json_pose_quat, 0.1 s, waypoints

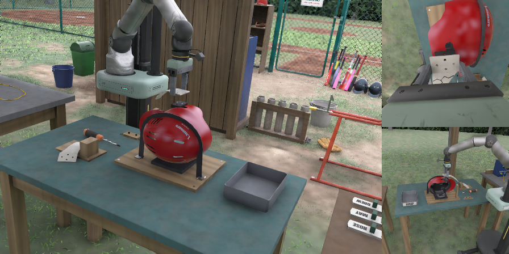R 350 542 285, 0 0 -100, 100 -3 0, 68. Base. Camera 1489 1198 656, -83 -43 -37, -49 87 8
{"arm": {"position": [0.350, 0.542, 0.285], "rotation": [0.000, -0.717, -0.697, -0.001], "gripper": 0.068}, "base": [0.000, 0.000, 0.000]}

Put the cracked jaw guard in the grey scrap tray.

{"arm": {"position": [0.349, 0.542, 0.361], "rotation": [0.000, -0.717, -0.697, 0.000], "gripper": 0.058}, "base": [0.000, -0.001, 0.000]}
